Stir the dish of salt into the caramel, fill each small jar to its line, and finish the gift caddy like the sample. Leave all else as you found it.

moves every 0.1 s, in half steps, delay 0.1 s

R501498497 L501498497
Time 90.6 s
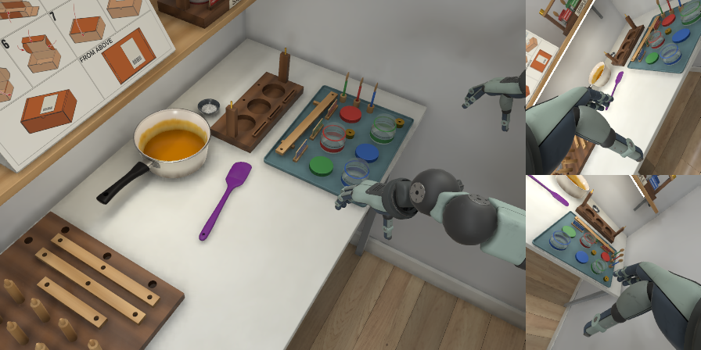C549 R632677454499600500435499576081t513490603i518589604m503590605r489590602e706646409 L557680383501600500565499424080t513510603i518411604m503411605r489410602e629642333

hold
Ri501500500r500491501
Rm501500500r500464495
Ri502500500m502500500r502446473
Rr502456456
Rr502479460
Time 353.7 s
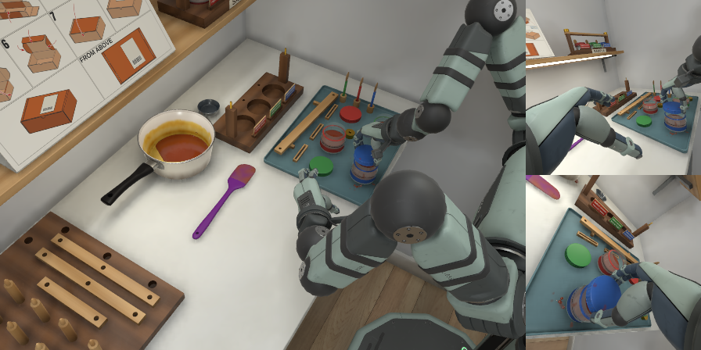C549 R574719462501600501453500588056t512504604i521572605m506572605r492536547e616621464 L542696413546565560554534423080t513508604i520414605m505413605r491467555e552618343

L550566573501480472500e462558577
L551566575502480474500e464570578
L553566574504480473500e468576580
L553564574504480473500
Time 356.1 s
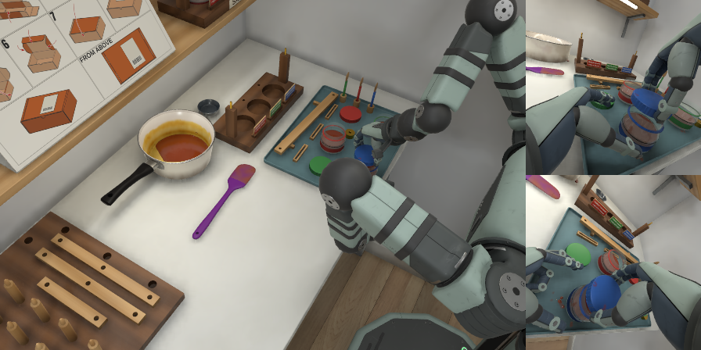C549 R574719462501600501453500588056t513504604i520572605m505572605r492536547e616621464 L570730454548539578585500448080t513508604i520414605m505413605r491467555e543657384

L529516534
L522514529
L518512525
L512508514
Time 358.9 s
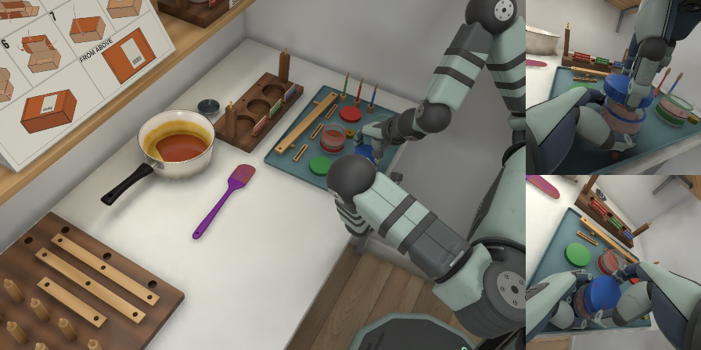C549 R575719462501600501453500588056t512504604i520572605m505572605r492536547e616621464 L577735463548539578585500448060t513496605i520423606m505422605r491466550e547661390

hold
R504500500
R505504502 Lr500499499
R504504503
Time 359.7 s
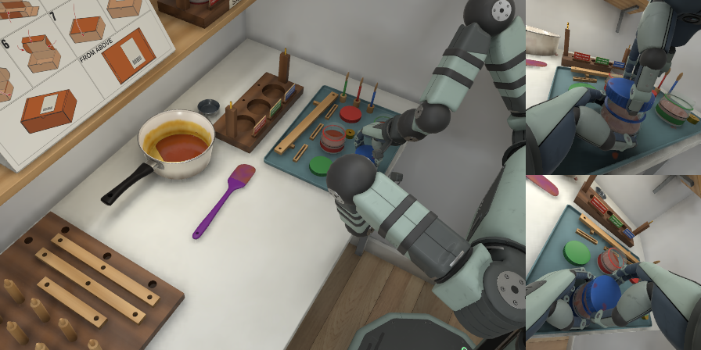C549 R575720463501600501453500588056t512504604i520572605m505572605r492536547e616621465 L577735463548539578585500448060t513496605i520423606m505422605r491464548e547661390

R502502504
R501504502
hold
R501502497
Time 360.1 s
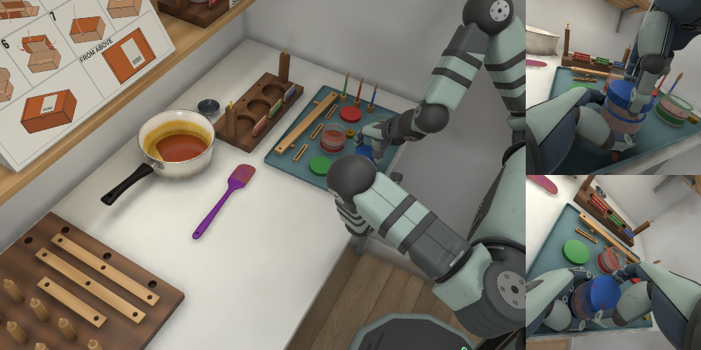C549 R575721464501600501453500588056t512504604i520572605m505572605r492536547e616622466 L577735463548539578585500448060t513496605i520423606m505422605r491464548e547661390

R503504496
R503504496
R500504496
R500506496
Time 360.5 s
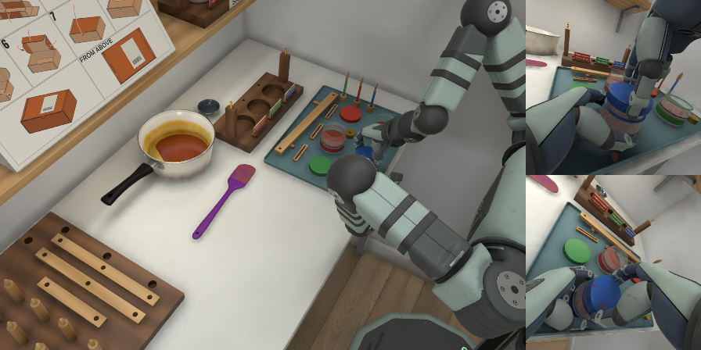C549 R575722464501600501453500588056t512504604i520572605m505572605r492536547e615622466 L577735463548539578585500448060t513496605i520423606m505422605r491464548e547661390

R501508497
Rt504530495i498483498 Lt503457489i499522498m500522496r500500499
hold
hold
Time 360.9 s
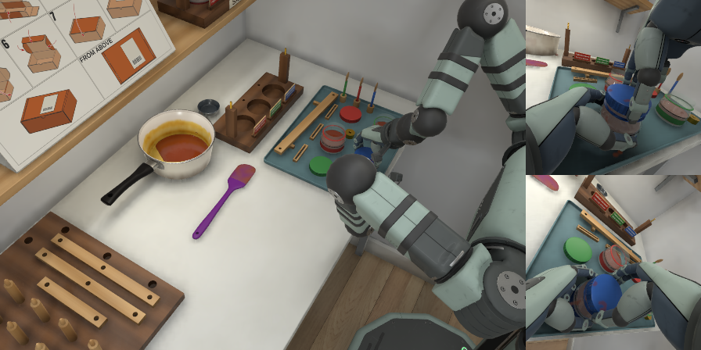C549 R575724464501600501453500588055t510504604i520573605m505571605r492536547e614623465 L577735463548539578585500448060t514496605i519423606m505423605r491464547e547661390

hold
R500498496500520500500
R500498496500542500500t506530496m500486498
R500498496500564500500e465498446
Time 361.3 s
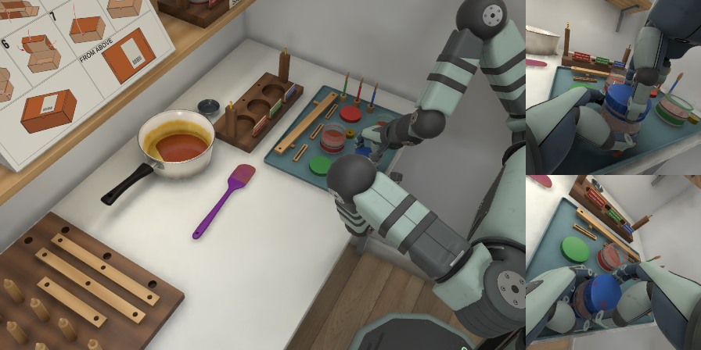C549 R576724464501600501461499592055t511504604i520573605m505571605r492536547e613623464 L577735463548539578585500448060t514496605i519424605m505423605r491464547e547661390

R500500496500582500500e462502441
R500500496500588500500e464508444
R500500496498590501500
R500500496498590501500e471520470
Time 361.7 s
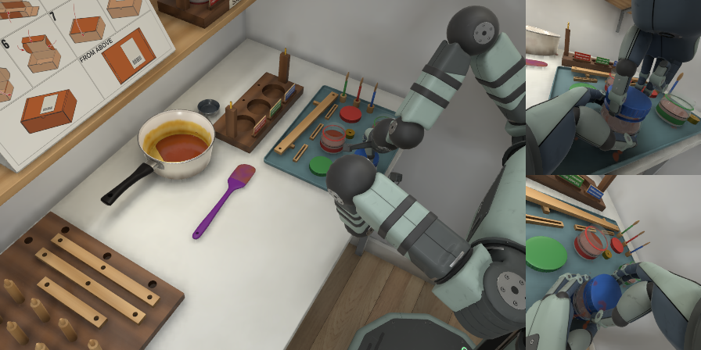C549 R576724464501600501517499598055t512504604i520572605m505571605r492536547e605624452 L577735463548539578585500448060t514496605i519423605m505423605r491464547e547661390

R499500498500590500500
R499498498500584500500e474526493
R501500497498576501500e480522497
R499500498501562502500
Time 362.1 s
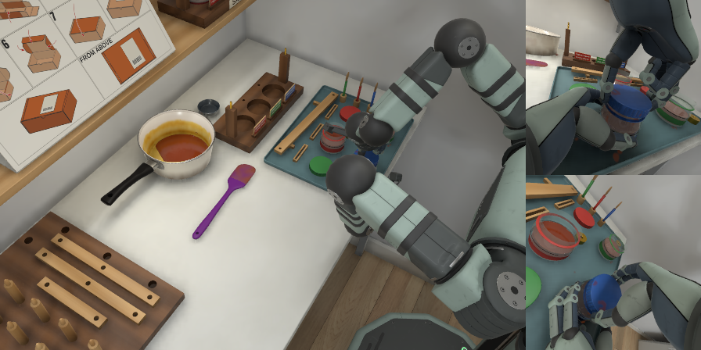C549 R576724464501600499572499569055t512504604i520572605m505571605r492536547e600628449 L577735463548539578585500448060t513496605i520423605m505423605r491464547e547661390

R501500497501548502500
R502500499500542500500
R500500500498538501500e492508502
R500500500500524500500
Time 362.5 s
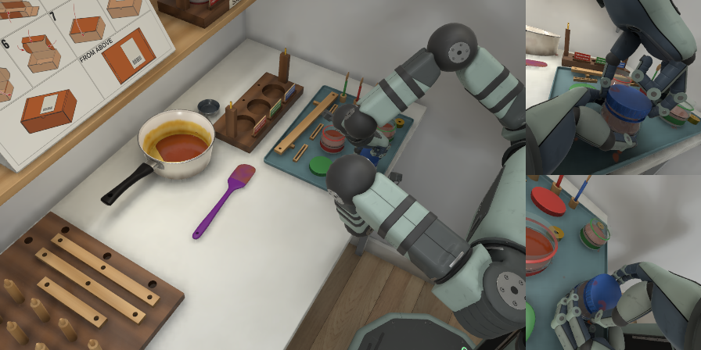C549 R576724463501600499591499540055t512504604i520572605m505571605r492536547e598632450 L577735463548539578585500448060t513496605i520423605m505423605r491464547e547661390

R500498500501510502500
hold
hold
Rt504524498i498487499m501490498
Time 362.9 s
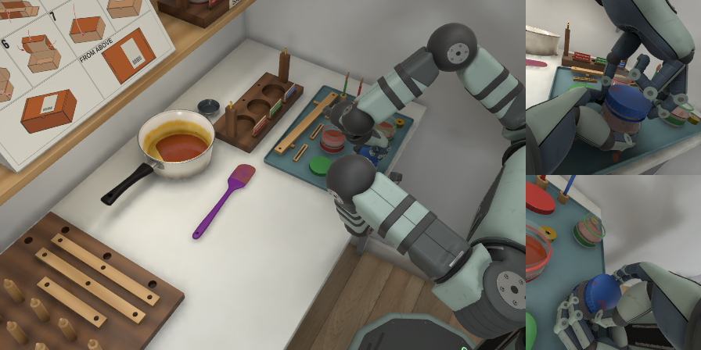C549 R576724464501600499594499534055t512504604i520572605m505571605r492536547e597632450 L577735463548539578585500448060t513496605i520423605m505423605r491464547e547661390

Rt501508500i499496500m500496500
Rt500499500i500501500m500501500
R500500500500494500500
R500500500500474500500i500501500
